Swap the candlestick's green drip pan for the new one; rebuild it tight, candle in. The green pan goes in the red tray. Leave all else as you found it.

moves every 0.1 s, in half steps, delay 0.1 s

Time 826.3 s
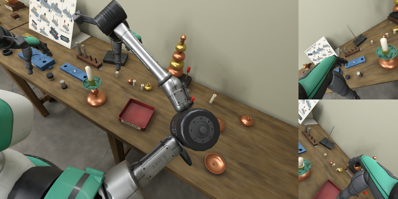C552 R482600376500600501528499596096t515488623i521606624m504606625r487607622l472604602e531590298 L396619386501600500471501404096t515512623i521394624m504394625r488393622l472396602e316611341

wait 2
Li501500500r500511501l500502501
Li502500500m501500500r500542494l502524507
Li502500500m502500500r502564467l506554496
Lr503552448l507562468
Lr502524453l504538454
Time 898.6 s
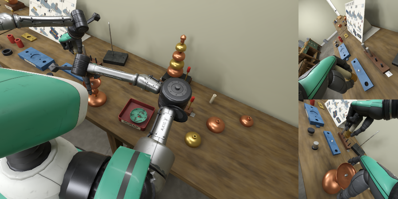C552 R442647386500600501493499600096t515491624i524606624m506601626r490541561l479540555e525604333 L420633424500600500583500444020t515471624i523436626m506436626r490457556l478458551e374572358

Rr500500502l500500502
R500490500i500498500r500500502
R500476500i500497501
R500466500i500496501r500500502l500500502
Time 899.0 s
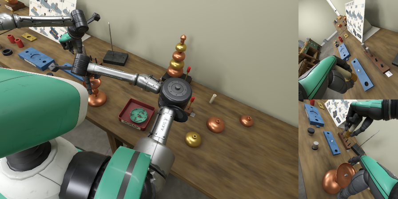C552 R442646387500600501493499600096t515492624i524604624m506601626r490541564l478540558e525603333 L420633424500600500583500444020t515471624i523436626m506436626r490457556l478458551e374572358

R500466500r500499501
R500474500
Rl501500501
hold
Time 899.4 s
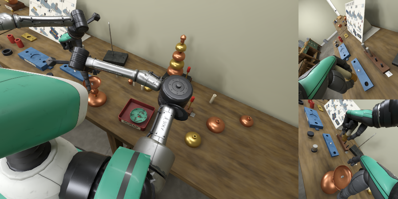C552 R442640387500600501493499600094t515492624i524601625m506601626r490540566l478539559e525600333 L420633424500600500583500444020t515471624i523436626m506436626r490457556l478458551e374572358

hold
Rt500502500i500497500m500499499
R500498497t500508500i500491500m500493499
Rt500511500i500488500m500489500
Rt500511500i500489500m500488500
R500500500t500510500i500490500m500488500
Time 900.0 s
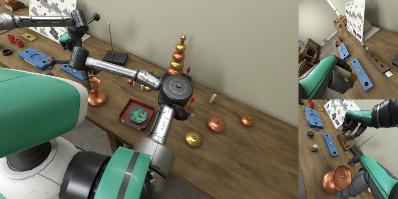C552 R442640386500600501493500600079t515500625i523592626m506595625r490540566l479539560e525600333 L420633424500600500583500444020t515471624i523436626m506436626r490457556l478458551e374572358

Rt500504500i500496500m500495500
Rt500504500i500497500m500496500
Rt500499500i500501500m500499500
Rt500504500i500498500m500497500l500500499
Rt500501500i500499500m500499500l500499500
Rt500502500m500498500
Rt500510499i500494499m500495499r500501498l500500498
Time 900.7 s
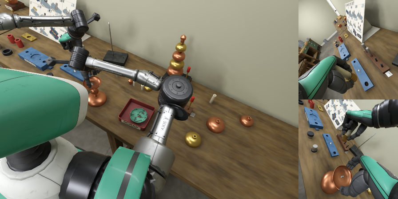C552 R442640386500600501493500600058t515510625i523583626m506583625r490540566l479539560e525600333 L420633424500600500583500444020t515471624i523436626m506436626r490457556l478458551e374572358

R504498499500500503500t500502500i500499500m500499500r500501500l500501500 L503498495
R528500500500500521500t500499500i500501500m500502500r500500501 L523496465
R557502499501498541500l500500501 L544496431
R577512501502498558500 L559494408
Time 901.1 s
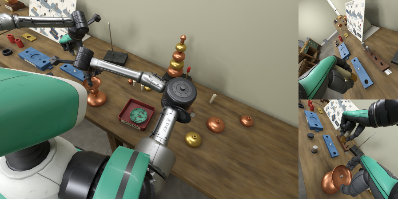C552 R444641387491600500493499600055t515512625i523582625m506582625r490540566l479540559e528602332 L422633420500600500583500445020t515471624i523436626m506436626r490457556l478458551e374571358

R578526499503496566500 L563494402e521478490
R564548498503496568500 L563494402e528476490
R546562498503496566500 L560494404e532478491
R523566499502498561500 L554496412e535482494
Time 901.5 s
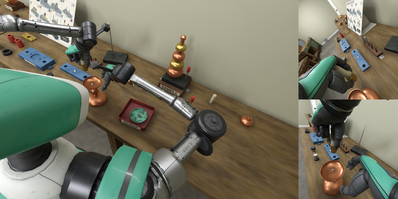C552 R457647387449586502492493599057t515511625i523583625m506583625r490540566l479539559e551618314 L435632400500600501583501444020t515471624i523436625m506436626r490457556l478458551e377567356

R506560500503498553500 L544496426e532484494
R483550501502500533500 L527498454
R466542500502500514500 L510498481
R453538500
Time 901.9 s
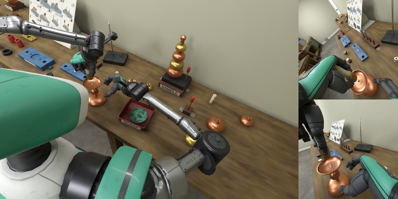C552 R456657387426567502493489599057t515511625i523583625m506583625r490540566l479539559e556630302 L442632387500600501583501444020t515471624i523436625m506436626r490457556l478458551e383564355

R453538500
R456536501
R462534501
R476522499
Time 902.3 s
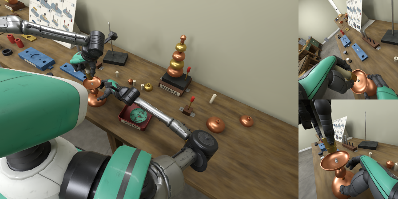C552 R447665387425566502493489599057t515511625i523583625m506583625r490540566l479539559e550637306 L442632388500600500583500444020t515471624i523436625m506436626r490457556l478458551e383564355

hold
R499498498
R499498498
hold
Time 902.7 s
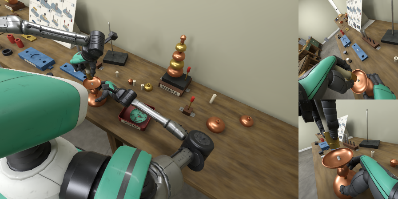C552 R445667387425566502493489599057t515511625i523583625m506583625r490540566l479539559e548640307 L442632388500600500583500444020t515471624i523436625m506436626r490457556l478458551e383564355

hold
hold
L502498499
hold
hold
L500498500
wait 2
R500502500
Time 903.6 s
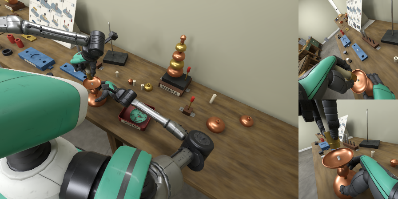C552 R445667387425566502493489599057t515511625i523583625m506583625r490540566l479539559e548640307 L443632388500600500583500444020t515471624i523436625m506436626r490457556l478458551e383564355

R500508500
R500514500
R500516500
R500514500
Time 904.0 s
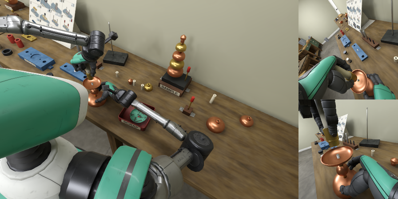C552 R445669387425566502493489599057t515511625i523583625m506583625r490540566l479539559e548640307 L443632388500600500583500444020t515471624i523436625m506436626r490457556l478458551e383564355

R502514499
R500516497499500498500t499500500
hold
Rm498499501
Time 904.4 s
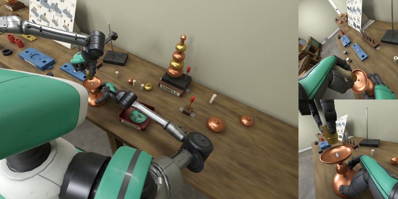C552 R445670387425566503493488599058t517510625i523583625m508584624r490540566l479539559e548641306 L443632387500600500583500444020t515471624i523436625m506436626r490457556l478458551e383564355

Rt497500499
Rt496501499
Rm497498501 L501500502
R498516501t496501500m497498502 L501514502
Rm497498502 L500528500
Rt496502500 L500532500
